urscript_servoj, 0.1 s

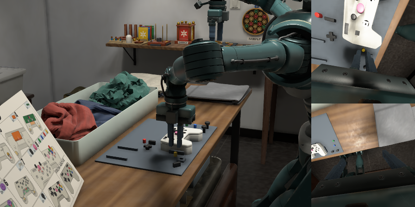R joints 123 60 -97 113 -66 103 -125, 378 -261 1130, 0 0 -100, 0 -100 0, 110. L joints 99 59 -118 122 83 -71 -27, 370 245 883, 0 0 -100, -100 -1 0, 15. Torso joints 398. Base. Camera -34 1413 1381, 36 -89 -29, -93 -37 -1
servoj([2.1405, 1.0497, -1.6960, 1.9782, -1.1604, 1.7955, -2.1838]) # right
rq_move(0) # right
servoj([1.7310, 1.0371, -2.0543, 2.1308, 1.4503, -1.2323, -0.4695]) # left
rq_move(219) # left
set_torso([0.398])
set_base([0.000, 0.000, 0.0000])

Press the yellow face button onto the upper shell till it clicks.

servoj([2.1407, 1.0506, -1.6960, 1.9792, -1.1603, 1.7955, -2.1836]) # right
servoj([1.6806, 1.0212, -2.0691, 2.1084, 1.4042, -1.1923, -0.4588]) # left
set_base([0.000, 0.000, -0.0003])
